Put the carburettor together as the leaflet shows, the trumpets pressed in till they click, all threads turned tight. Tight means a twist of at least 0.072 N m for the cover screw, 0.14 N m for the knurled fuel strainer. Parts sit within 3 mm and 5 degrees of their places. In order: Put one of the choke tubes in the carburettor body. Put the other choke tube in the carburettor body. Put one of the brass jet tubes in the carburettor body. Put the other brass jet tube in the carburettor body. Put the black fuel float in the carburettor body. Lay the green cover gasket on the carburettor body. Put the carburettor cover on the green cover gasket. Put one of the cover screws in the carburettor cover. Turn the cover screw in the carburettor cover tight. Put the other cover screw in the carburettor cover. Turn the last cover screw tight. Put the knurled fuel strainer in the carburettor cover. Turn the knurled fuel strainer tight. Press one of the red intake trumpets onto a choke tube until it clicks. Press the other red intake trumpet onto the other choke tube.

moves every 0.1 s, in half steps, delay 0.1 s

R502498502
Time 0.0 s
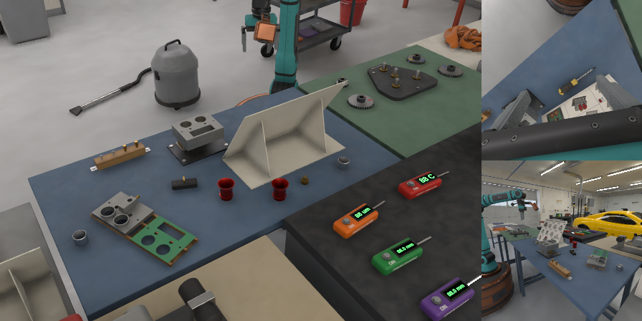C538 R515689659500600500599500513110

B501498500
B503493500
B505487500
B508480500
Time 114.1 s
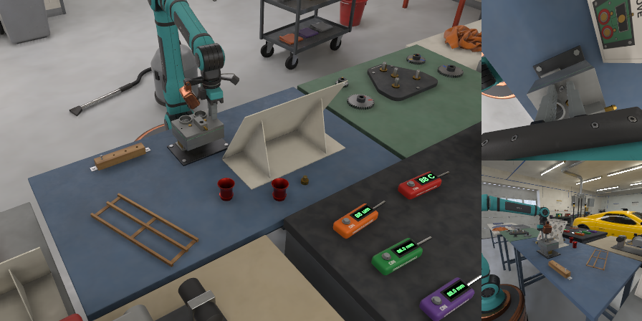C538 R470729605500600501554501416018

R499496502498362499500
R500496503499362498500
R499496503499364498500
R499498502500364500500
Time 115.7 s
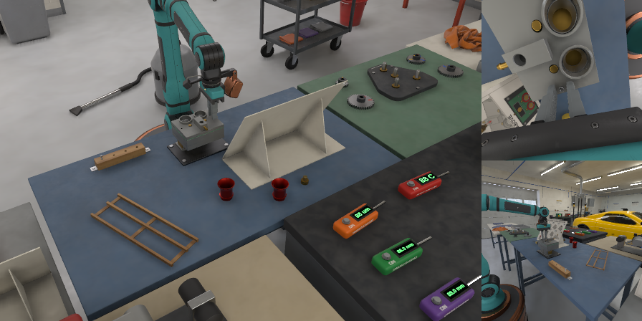C538 R470729605500600499439500580018

R500498500500362500500
R501498502500362500500
R501498502500384500500
R498498502500426500500
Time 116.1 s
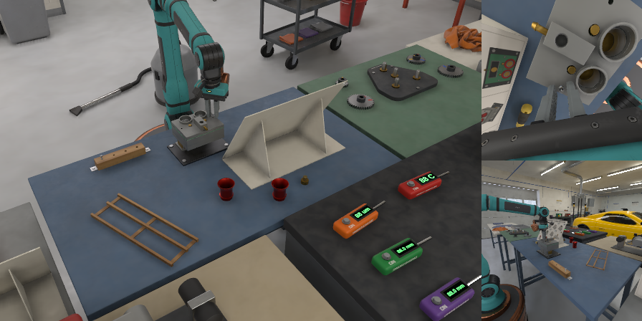C538 R470729605501600500401501511018

R498498502500486500482
R498498502500552500500
R500498502500600500500
R498498502500626502500
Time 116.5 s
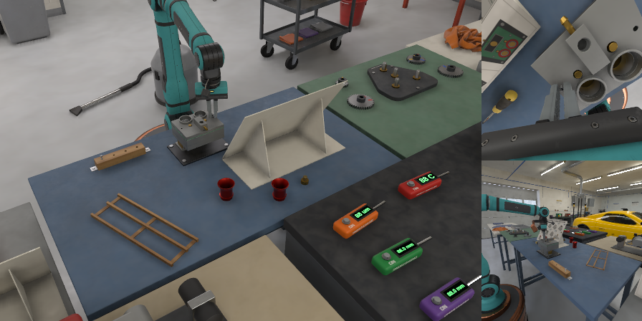C538 R470729605501600500400501508008

R498498502500636500500
R498498501500638500500
R498498501500638500500
R499498501500636500500
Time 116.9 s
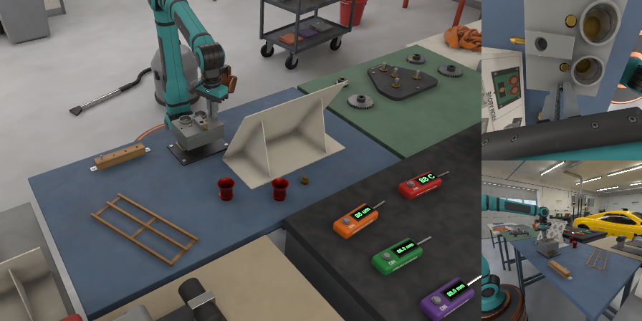C538 R470729605500600500435500576008

R499498502500636500500
R497498501500636500500
R498498502500638500500
R498498502498638500500
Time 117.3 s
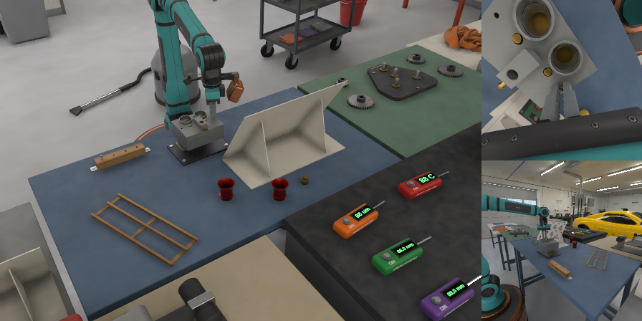C538 R470729605500600500509500600008

R498498502498638500500
R497498503498636501500
R498498504500636500500
R497498503500636500500
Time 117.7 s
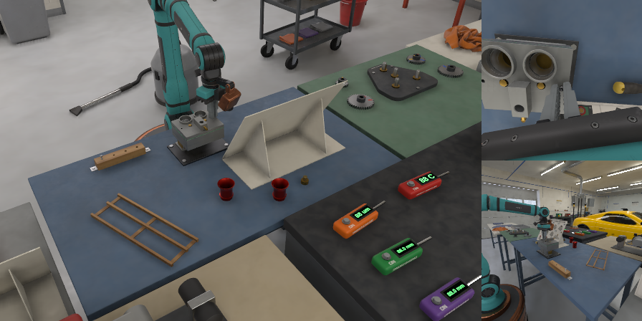C538 R470729605500600500578500562008

R498498503500636500500
R499498504500636500500
R497498504500638500500
R498498504500638502500
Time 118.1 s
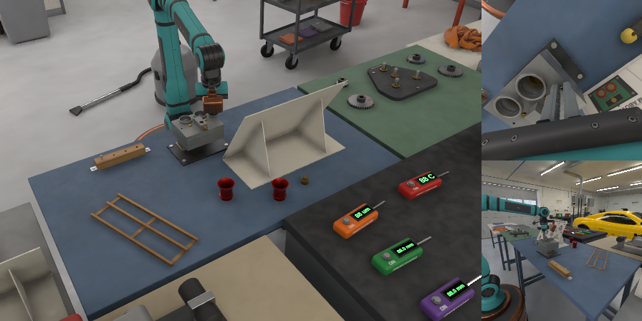C538 R470729605500600500599500487008

R499498502500638502500
R499498503501636502500
R500498503500636500500
R500498503500636500500
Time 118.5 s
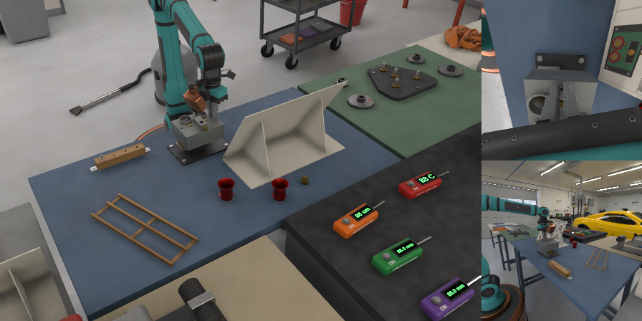C538 R470729605500600500560500420008

R498498503500636500500
R499498502500636500500
R500498502500638500500
R500498502502638500500
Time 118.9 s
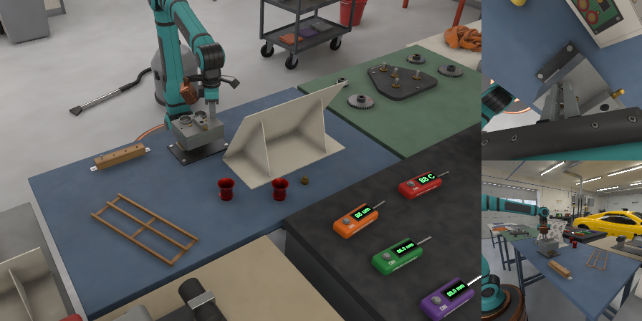C538 R470729605500600500484500401008

R499498502499634498500
R499498503499600498500
R500498503500558500500
hold
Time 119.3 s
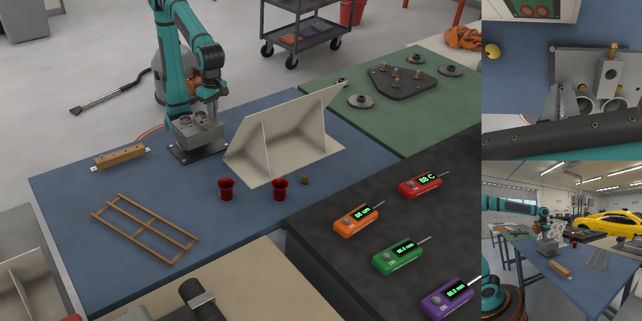C538 R470729605500600500424500435008

hold
hold
hold
R499498502501454498510
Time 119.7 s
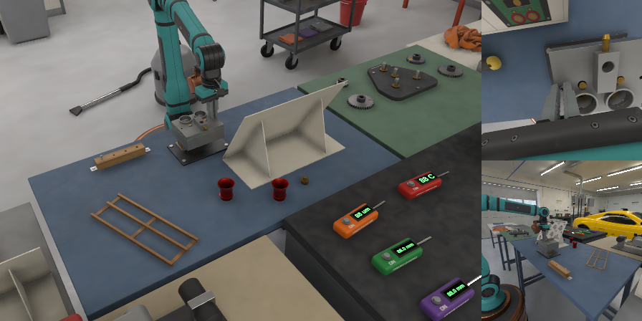C538 R470729605500600500421500439008

R499498502501410498500
R499498502500376500500
R500498503500366500500
R499496503500364500500
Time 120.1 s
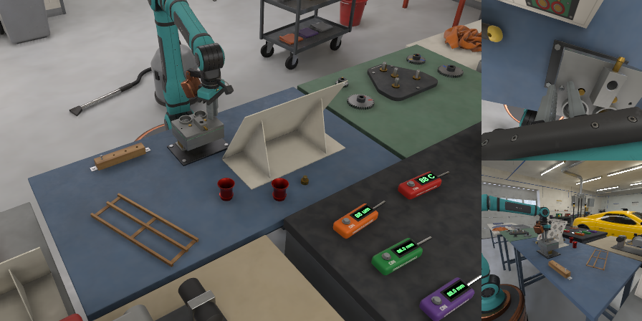C538 R470729605500600501469501405018

R499496503500362500500
R500498500500362500500
R500498502498362500500
R499498502498364499500
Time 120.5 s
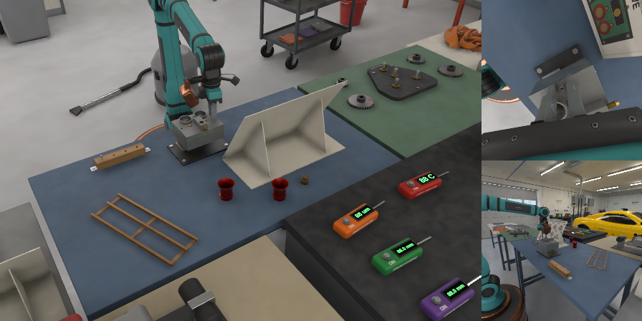C538 R470729605500600501547501412018

R499498502498364499500
R499498502500364500500
R498498501500362500500
R499498503500362500500
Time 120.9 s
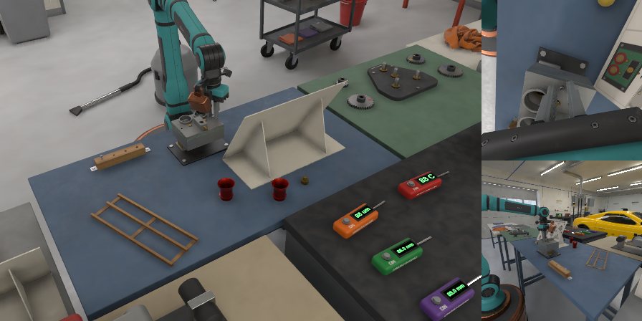C538 R470729605499600500596501472018

R499498502500362500500
R498498502500364500500
R500498502500364500500
R499498502501364498500
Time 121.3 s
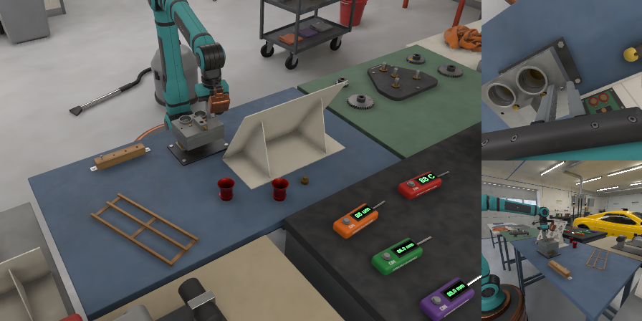C538 R470729605499600500587501550018

R499498502501362498500
R499498501500362500500
R498498501500364500500
R501498502500364500500
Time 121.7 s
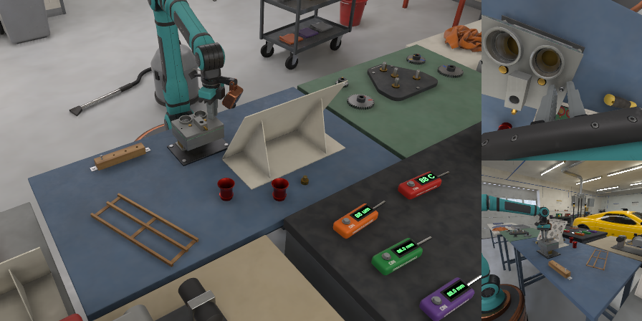C538 R470729605500600499524501597018

R500498502500364500500
R500498502500362500500
R498498502500362500500
R497498501502362501500
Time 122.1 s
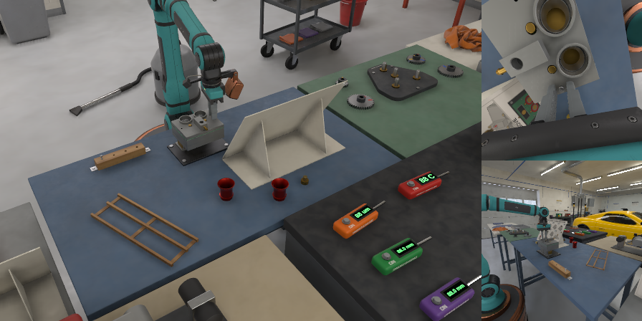C538 R470729605500600499447501585018

R499498502502364501500
R501498501500364500500
R501498502500364500500
R499498503500382500500
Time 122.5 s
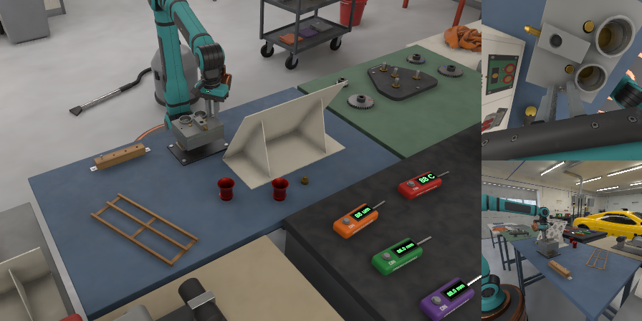C538 R470729605501600500402501520018

R498498502500424500500
R498498502500486500482
R500496502500552500500
R500498502500600500500
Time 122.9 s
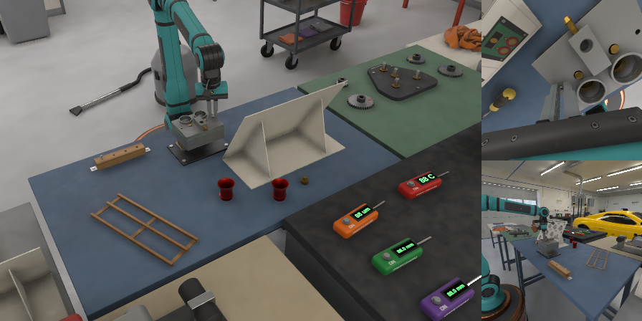C538 R470729605501600500400501499008

R498498502500626500500
R498498500500636500500
R498498501500638500500
R498498501500638500500
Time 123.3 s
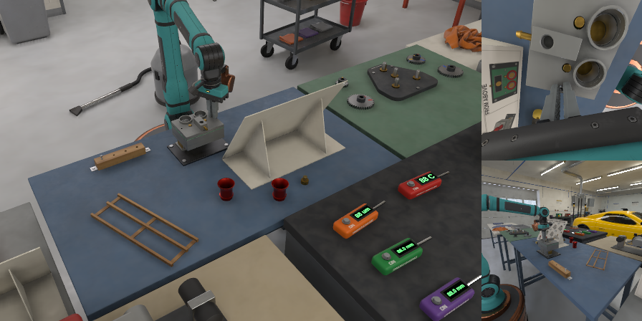C538 R470729605500600500427500568008

R499498501500636500500
R499498502500636500500
R497498501500636500500
R498498502500636500500
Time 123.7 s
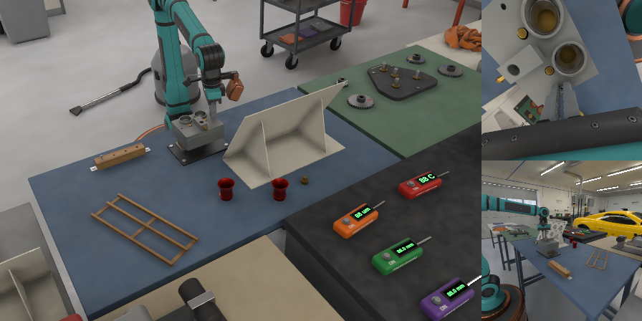C538 R470729605500600500498500600008

R498498502500638500500
R496498503500638502500
R497498503501638502500
R498498504500636500500
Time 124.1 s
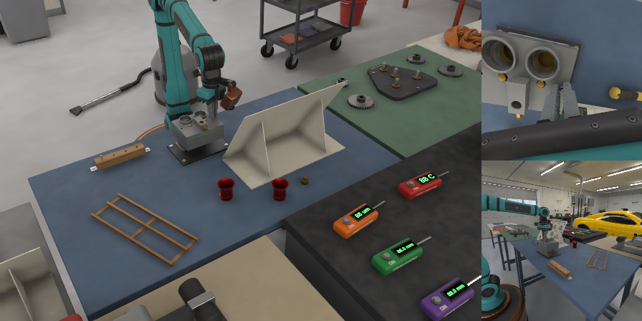C538 R470729605500600500571500571008

R497498503499636501500
R498498503499636502500
R499498504500636500500
R497498504500636500500
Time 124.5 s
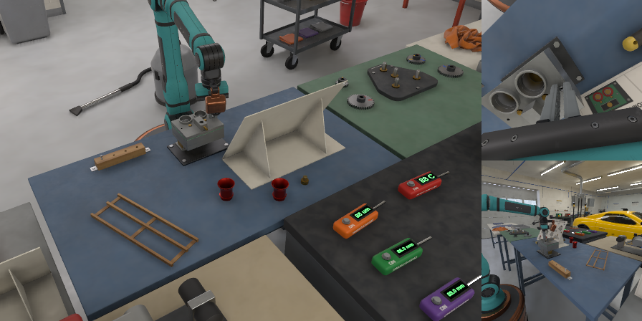C538 R470729605500600500600500498008

R498498504500638500500
R499498504502638502500
R499498503503638501500
R500498503501636502500
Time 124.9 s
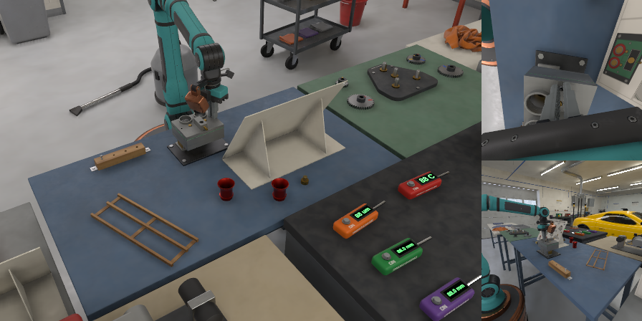C538 R470729605500600500568500427008

R500498503500636500500
R500498504500636500500
R499498502500636500500
R500498502500636500500
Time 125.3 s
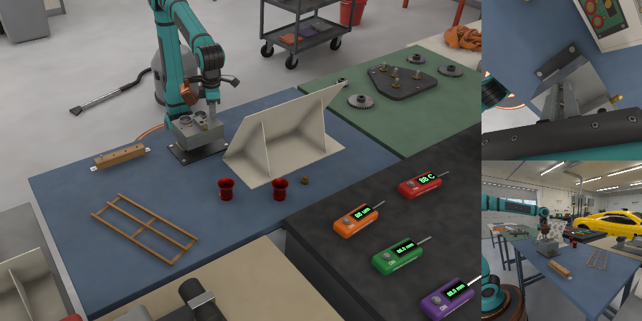C538 R470729605500600500495500400008

R500498502500638500500
R500498502500634500500
R499498503500602500500
hold
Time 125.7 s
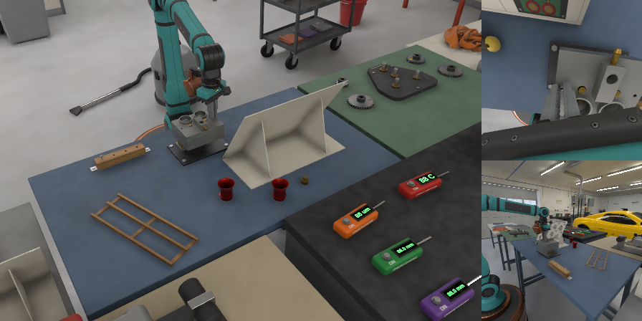C538 R470729605500600500428500431008

R499498501501522499500
hold
hold
hold
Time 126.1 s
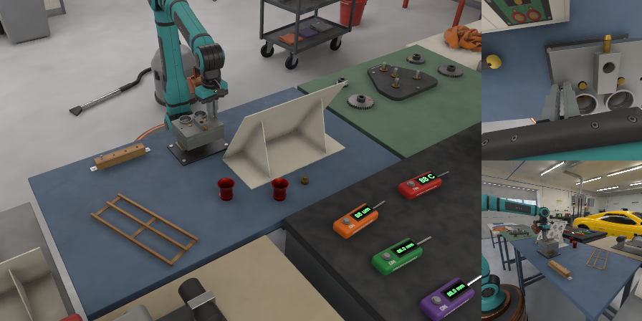C538 R470729605500600501421501438008

R499498502500456500510
R499498502500410500509
R500498503500376500500
R500496503499366498500
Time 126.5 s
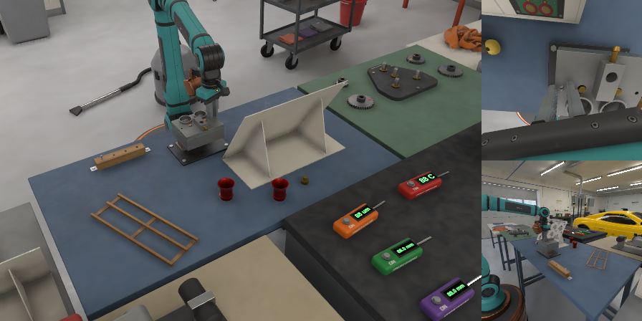C538 R470729605500600501451501413017

R499496503499364498500
R499498503500364500500
R500498502498364500500
R500498502498364500500
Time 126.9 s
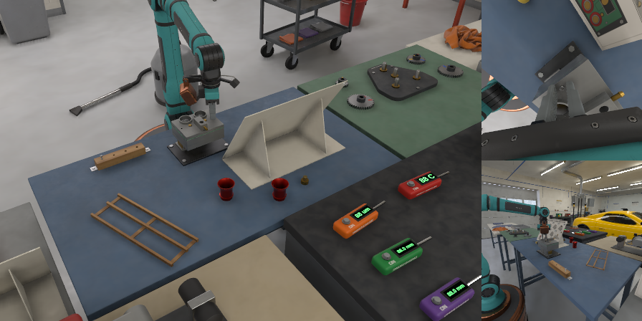C538 R470729605500600501529501404017

R499498502498364499500
R499498502500364500500
R499498502500362500500
R498498501500362500500
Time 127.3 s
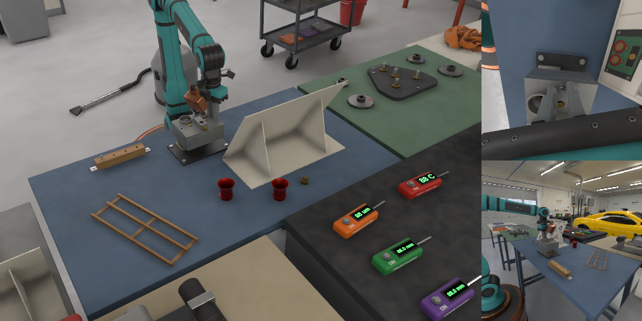C538 R470729605500600500589501454017

R498498501500364500500
R499498502500364500500
R500498502500364500500
R500498502500364498500
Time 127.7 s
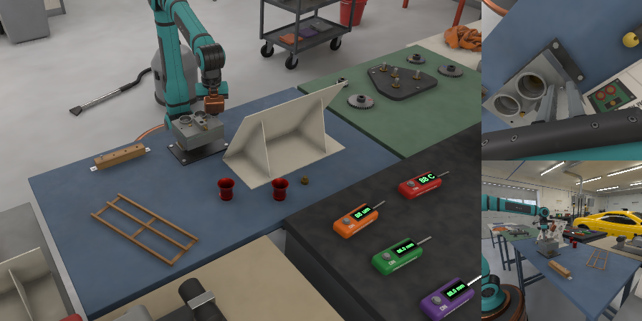C538 R470729605499600500595501532017

R499498502501364498500
R499498502500364500500
R499498501500362500500
R498498501500362500500
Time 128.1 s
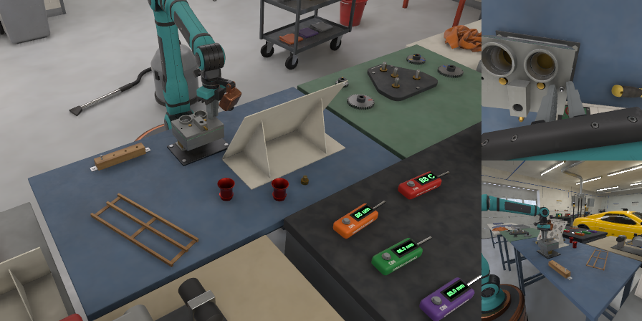C538 R470729605499600500543501590017

R498498501500364500500
R499498502500364500500
R500498502500364500500
R500498502502364500500
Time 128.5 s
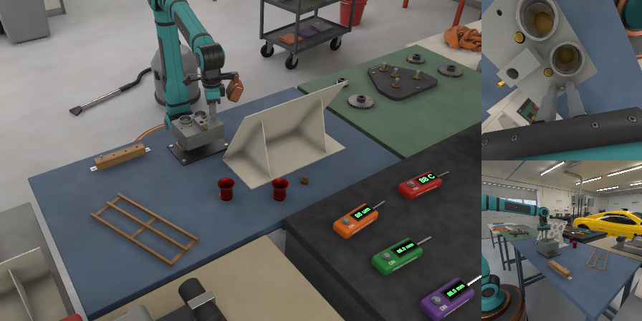C538 R470729605500600499465501594017

R499498502502364501500
R499498502500364500500
R499498501500362500500
R500498503500362500500
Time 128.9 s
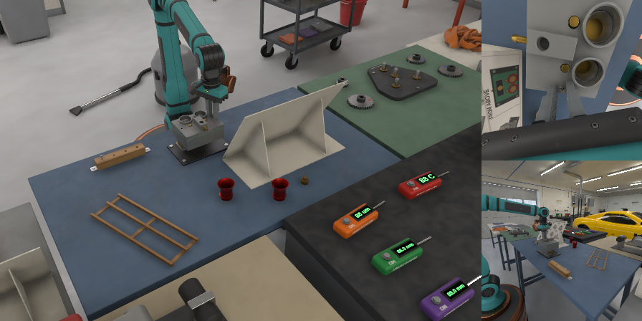C538 R470729605500600499408501540017

R501498502500384500500
R500498502500426500500
R500496502500486500483
R500498502500552500500
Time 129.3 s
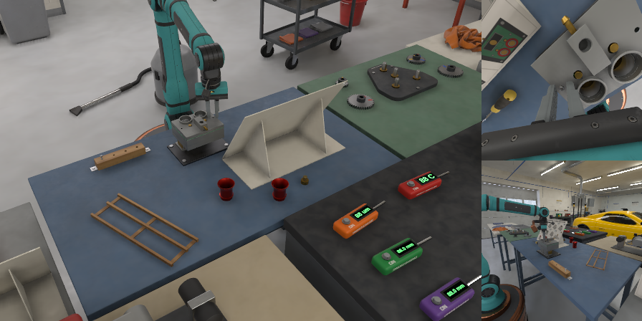C538 R470729605501600500400501491009

R500498502500600500500
R498498502500626500500
R498498500500636500500
R498498501500638500500
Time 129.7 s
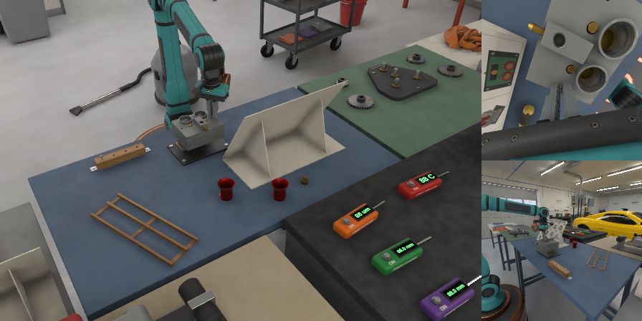C538 R470729605500600500415500553008

R498498501500636500500
R499498501500636500500
R499498502500636500500
R497498501500638500500
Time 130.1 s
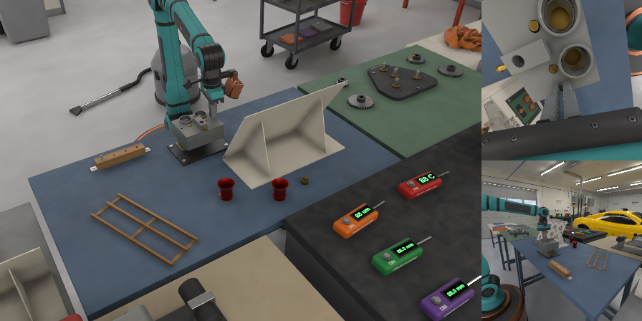C538 R470729605500600500479500598008

R498498502500638500500
R498498502500636500500
R496498503500636500500
R497498503500636500500
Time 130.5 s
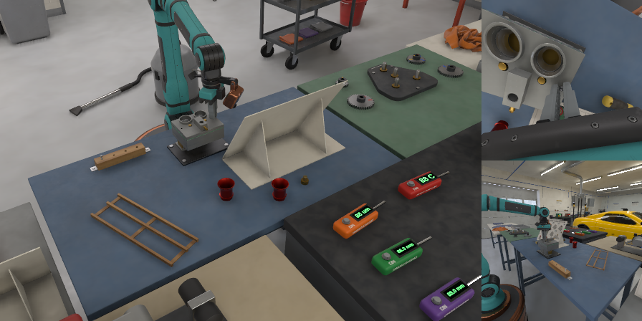C538 R470729605500600500556500583008

R498498504500638500500
R497498503500638500500
R498498503500636500500
R499498504500636500500
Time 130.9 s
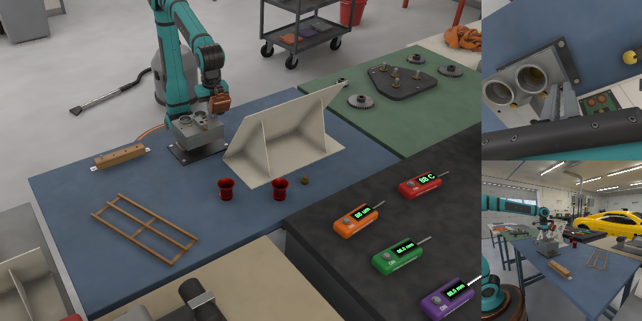C538 R470729605500600500599500517008

R497498504500636502500
R498498504500638502500
R499498504500638500500
R499498503502636499500
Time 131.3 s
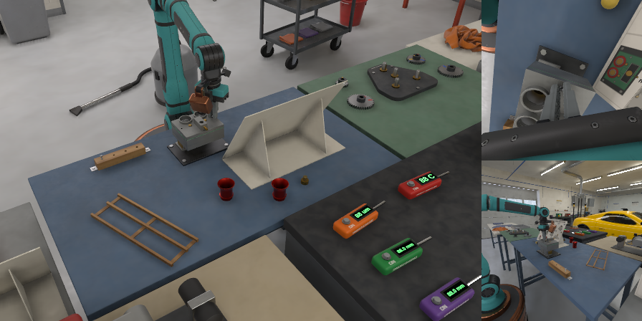C538 R470729605500600500581500441008

R500498503502636499500
R499498504501636501500
R498498503502636501500
R499498504502636501500
